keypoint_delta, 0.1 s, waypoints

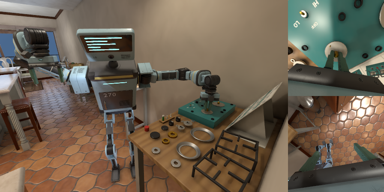R -493 147 648, 0 100 0, -98 0 -21, 110. L 441 418 821, 0 100 0, 98 0 -18, 14. Base. Camera 1343, -1 35 94, 100 2 0

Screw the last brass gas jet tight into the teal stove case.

R501500500 L500502501483500495517500507 B500500500
